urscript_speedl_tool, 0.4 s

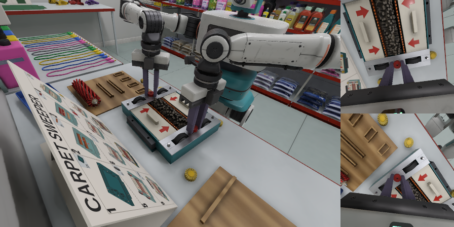R -51 361 549, 0 100 -1, 99 0 -12, 25. L 109 360 363, 0 100 0, 80 0 60, 25. Base. Camera 428, 5 65 76, 100 -8 0

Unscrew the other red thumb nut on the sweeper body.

speedl(in_tool([0.000, 0.000, 0.000, 0.00, 0.00, -0.28]), a=5) # right
rq_move(177) # right
speedl(in_tool([0.000, 0.000, 0.000, 0.00, 0.00, -0.28]), a=5) # left
rq_move(176) # left
set_base([0.000, 0.000, 0.000])
